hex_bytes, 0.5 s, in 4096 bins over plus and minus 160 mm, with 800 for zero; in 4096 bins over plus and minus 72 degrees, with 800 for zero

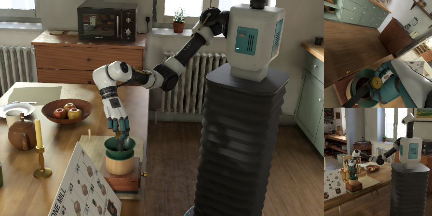R -129 663 1217, 0 100 -1, 51 0 -86, 40, tips 15 19 124, 24 74 125, 7 75 125, -10 40 66, -21 39 60. Base. Camera 902, 2 41 91, 100 -4 0

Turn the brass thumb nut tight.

7FC7F67F88057F67FD94E800800800800800800800800800800800800800800800800800800
